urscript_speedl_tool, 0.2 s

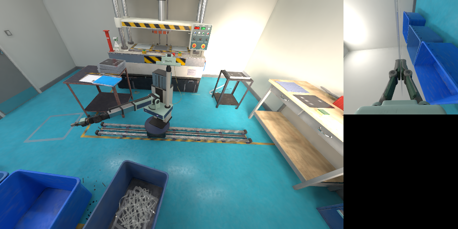R -919 890 736, -95 15 -27, 14 99 3, 0. Base. Camera 1744, 3 69 72, 100 -5 0

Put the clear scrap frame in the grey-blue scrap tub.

speedl(in_tool([-0.256, 0.080, -0.075, -0.13, -0.38, -0.04]), a=5)
rq_move(255)
set_base([0.000, 0.000, 0.00])
